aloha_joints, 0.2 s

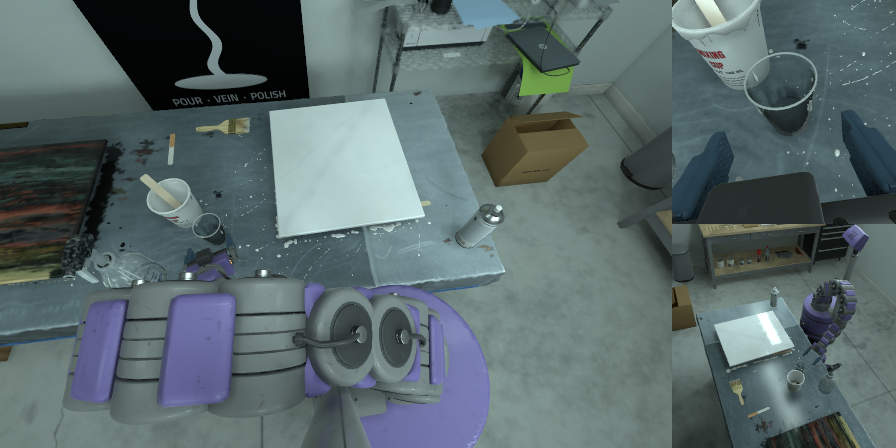R joints -75 15 -6 34 63 -17 7, 353 432 101, 81 25 -53, 30 -96 -1, 94. Torso joints 176. Base. Camera 33 138 803, 44 -6 -90, -14 -99 0
[-1.307, 0.268, -0.113, 0.586, 1.102, -0.295, 0.116, 1.00, 0.176, 0.000, 0.000, 0.000]

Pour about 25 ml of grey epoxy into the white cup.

[-1.307, 0.268, -0.113, 0.586, 1.102, -0.295, 0.116, 1.00, 0.176, 0.000, 0.000, 0.000]
